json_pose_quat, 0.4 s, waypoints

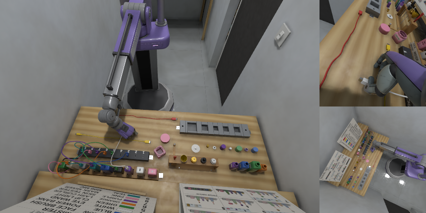R 690 -105 5, -25 -18 -95, 46 84 -28, 14, tips 18 27 103, 17 74 106, 6 36 87, -9 31 78, -18 32 70. Base. Camera 1110 69 891, -55 3 -83, 9 100 -2
{"arm": {"position": [0.690, -0.105, 0.005], "rotation": [0.101, -0.254, -0.954, 0.120], "gripper": 0.014, "thumb": [0.018, 0.027, 0.103], "index": [0.017, 0.074, 0.106], "middle": [0.006, 0.036, 0.087], "ring": [-0.009, 0.031, 0.078], "little": [-0.018, 0.032, 0.070]}, "base": [0.000, 0.000, 0.000]}

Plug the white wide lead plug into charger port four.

{"arm": {"position": [0.693, -0.101, 0.005], "rotation": [0.092, -0.255, -0.959, 0.084], "gripper": 0.015, "thumb": [0.017, 0.026, 0.103], "index": [0.016, 0.075, 0.108], "little": [-0.018, 0.033, 0.070]}}
